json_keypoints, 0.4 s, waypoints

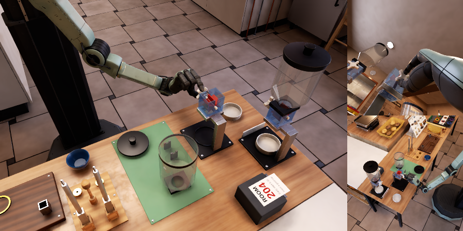R 607 396 203, 100 -8 5, -4 8 100, 6, tips 22 38 148, 21 73 150, 8 54 76, -14 52 67. Camera 1192 -102 878, -58 37 -73, 54 84 0
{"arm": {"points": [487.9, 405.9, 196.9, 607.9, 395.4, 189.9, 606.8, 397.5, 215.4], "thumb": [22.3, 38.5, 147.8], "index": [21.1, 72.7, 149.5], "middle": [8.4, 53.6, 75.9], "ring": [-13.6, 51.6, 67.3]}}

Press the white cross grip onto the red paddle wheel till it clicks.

{"arm": {"points": [490.6, 405.9, 197.0, 610.5, 395.6, 192.7, 609.7, 397.2, 212.7], "thumb": [25.1, 63.9, 138.5], "index": [26.1, 46.7, 138.5], "middle": [8.3, 53.4, 75.8]}}
